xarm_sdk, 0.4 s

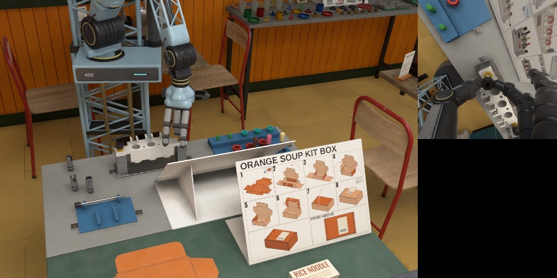R 476 299 948, 1 0 -100, 96 -27 1, 22, tips 0 -23 176, 30 95 177, 0 23 178, -30 95 176. Base. Camera 1815 248 1786, -83 10 -55, 9 100 3
arm.set_servo_cartesian([476.2, 298.7, 948.0, 179.4, 0.1, 74.6])
arm.set_gripper_position(125)
arm.move_thumb(0.0, -23.0, 175.6)
arm.move_index(30.3, 94.7, 176.6)
arm.move_middle(0.0, 22.7, 178.0)
arm.move_ring(-30.3, 94.9, 176.5)
base.move(0.0, 0.0, 0.0)

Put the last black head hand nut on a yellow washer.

arm.set_servo_cartesian([476.9, 298.4, 938.0, 179.4, 0.0, 74.7])
arm.set_gripper_position(43)
arm.move_thumb(0.0, -14.0, 172.8)
arm.move_index(30.3, 94.6, 176.7)
arm.move_middle(0.0, 7.8, 173.0)
arm.move_ring(-30.3, 94.8, 176.5)
base.move(0.1, 0.0, 0.0)
